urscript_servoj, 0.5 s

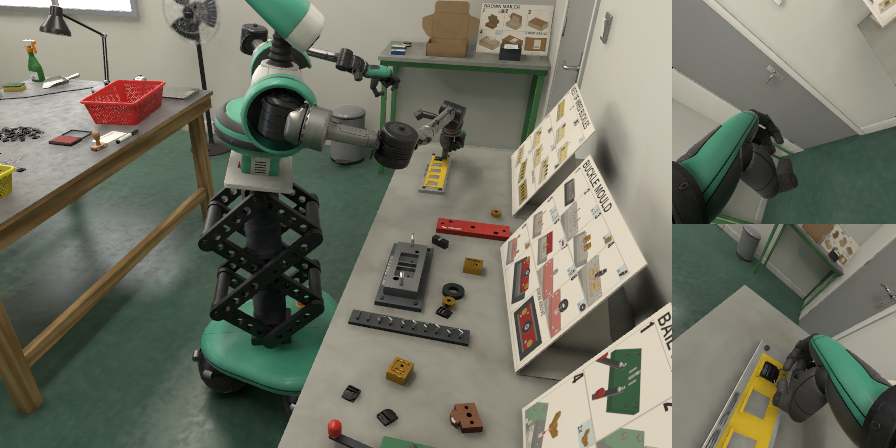R joints 84 13 -80 68 85 -54 -17, 575 99 22, 0 1 -100, 37 93 1, 5, tips 17 33 106, 18 61 108, 6 43 74, -9 40 66, -21 39 60. L joints 79 117 -80 133 38 -34 51, 442 468 128, 37 24 -90, -92 -4 -39, 14, tips 17 -27 106, 17 -67 108, 6 -44 74, -10 -40 66, -21 -39 60. Torso joints 222. Base. Camera 92 -1482 731, 7 86 -51, 100 -8 -1
servoj([1.4682, 0.2195, -1.4031, 1.1945, 1.4839, -0.9473, -0.2993]) # right
rq_move(243) # right
set_thumb([0.017, 0.033, 0.106]) # right
set_index([0.018, 0.061, 0.108]) # right
set_middle([0.006, 0.043, 0.074]) # right
set_ring([-0.009, 0.040, 0.066]) # right
set_little([-0.021, 0.039, 0.060]) # right
servoj([1.3858, 2.0410, -1.3952, 2.3181, 0.6550, -0.5896, 0.8965]) # left
rq_move(219) # left
set_thumb([0.017, -0.027, 0.106]) # left
set_index([0.017, -0.067, 0.108]) # left
set_middle([0.006, -0.044, 0.074]) # left
set_ring([-0.010, -0.040, 0.066]) # left
set_little([-0.021, -0.039, 0.060]) # left
set_torso([0.222])
set_base([0.000, 0.000, 0.0000])

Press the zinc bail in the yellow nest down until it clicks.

servoj([1.4443, 0.2095, -1.4033, 1.1697, 1.4856, -0.9332, -0.3373]) # right
rq_move(242) # right
set_thumb([0.018, 0.033, 0.106]) # right
set_middle([0.006, 0.043, 0.075]) # right
servoj([1.3854, 2.0391, -1.3951, 2.3163, 0.6552, -0.5899, 0.8962]) # left
rq_move(218) # left
